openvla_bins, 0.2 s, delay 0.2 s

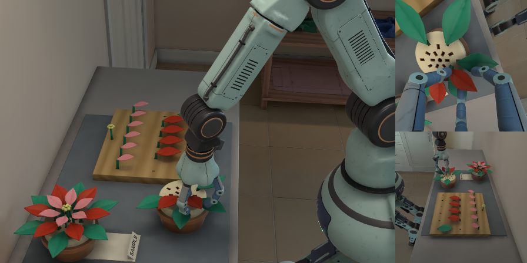R -8 161 1242, -8 76 65, 47 60 -65, 44, tips 0 -29 147, 26 15 147, -26 15 147. Base. Camera 976, 2 -81 -59

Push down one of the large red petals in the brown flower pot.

128 126 126 128 128 128 83 128 129 127 128 128 128 128 128 128 128 128 128
